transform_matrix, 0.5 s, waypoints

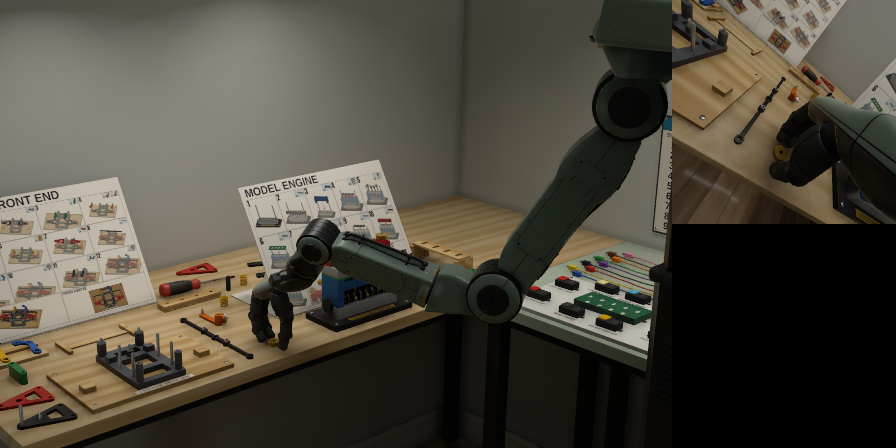R 652 319 839, 0 0 -100, 100 1 0, 37, tips 20 28 149, 31 84 150, 8 84 150, -13 48 80. Base. Camera -873 1419 1648, 74 -61 -29, -64 -77 0
matrix: -0.006 1.000 -0.002 0.652 1.000 0.006 0.000 0.319 0.000 -0.002 -1.000 0.839; gripper: 0.037; thumb: 0.020 0.028 0.149; index: 0.031 0.084 0.150; middle: 0.008 0.084 0.150; ring: -0.013 0.048 0.080
base: 0.000 0.000 0.000

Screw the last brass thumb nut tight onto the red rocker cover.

matrix: -0.006 1.000 -0.001 0.652 1.000 0.006 0.000 0.319 0.000 -0.001 -1.000 0.839; gripper: 0.017; thumb: 0.020 0.039 0.149; index: 0.030 0.076 0.150; middle: 0.008 0.073 0.150
